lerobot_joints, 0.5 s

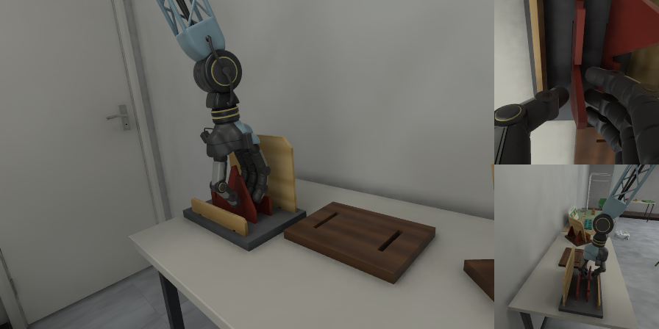R joints 13 45 3 113 -3 16 -16, 670 -102 863, 9 1 -100, 99 14 10, 18, tips 0 -22 176, 30 20 178, 0 19 178, -30 19 178. Torso joints 587. Camera 347 -653 1104, 52 82 -26, 83 -55 -10
{"j1.pos": 13.0, "j2.pos": 44.9, "j3.pos": 3.5, "j4.pos": 113.4, "j5.pos": -3.2, "j6.pos": 16.5, "j7.pos": -15.5, "grip.pos": 12, "thumb_x.pos": 0.0, "thumb_y.pos": -22.2, "thumb_z.pos": 175.7, "index_x.pos": 30.3, "index_y.pos": 19.6, "index_z.pos": 178.1, "middle_x.pos": 0.0, "middle_y.pos": 19.3, "middle_z.pos": 178.0, "ring_x.pos": -30.3, "ring_y.pos": 19.3, "ring_z.pos": 178.0, "t1.pos": 587.4}

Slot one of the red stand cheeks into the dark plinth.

{"j1.pos": 13.0, "j2.pos": 44.9, "j3.pos": 3.5, "j4.pos": 113.4, "j5.pos": -3.2, "j6.pos": 16.5, "j7.pos": -15.5, "grip.pos": 0, "thumb_x.pos": 0.0, "thumb_y.pos": -14.1, "thumb_z.pos": 175.7, "index_x.pos": 30.3, "index_y.pos": 9.9, "index_z.pos": 178.1, "middle_x.pos": 0.0, "middle_y.pos": 10.8, "middle_z.pos": 178.0, "ring_x.pos": -30.3, "ring_y.pos": 9.9, "ring_z.pos": 178.0, "t1.pos": 587.4}
